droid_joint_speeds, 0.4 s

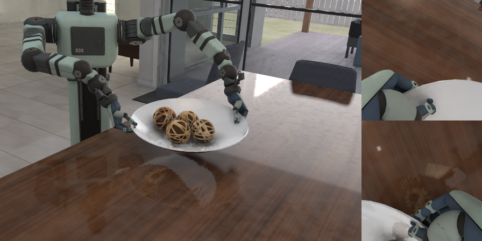R joints 78 3 99 64 46 15 76, 620 152 113, 52 84 -17, 0 -20 -98, 3, tips 12 33 103, 18 46 104, 0 51 105, -10 51 101. L joints 119 35 -23 65 -21 -15 91, 617 539 114, 71 -45 -54, 0 -77 63, 0, tips 15 -35 103, 18 -47 106, 4 -45 106, -11 -42 102. Torso joints 675. Camera 1929 -2 669, -90 22 -37, 22 97 5

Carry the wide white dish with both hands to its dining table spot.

[-0.07, -0.29, 0.04, -0.03, 0.01, 0.21, 0.05, 1.00, 0.000, 0.000, 0.000, 0.000, 0.000, 0.000, 0.002, -0.003, -0.001, 0.000, 0.000, 0.000, 0.12, 0.29, -0.18, -0.03, -0.14, -0.08, -0.17, 1.00, 0.000, 0.000, 0.000, 0.000, 0.000, 0.000, 0.000, 0.000, 0.000, 0.000, 0.000, 0.000, 0.002]
